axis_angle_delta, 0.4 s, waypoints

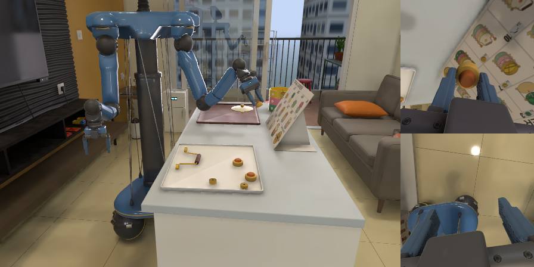R 451 -272 788, 5 0 -100, 0 -100 0, 94. L 425 559 986, 47 35 -81, -12 93 33, 35. Base. Camera 1882 -8 1361, -93 16 -34, 18 98 -1

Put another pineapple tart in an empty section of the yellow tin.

right position: 0.0 0.0 0.0
left position: -10.5 10.4 2.4; rotation: 0.41 0.26 0.88 10.4; gripper: 3.3
base: 0.0 0.0 0.0
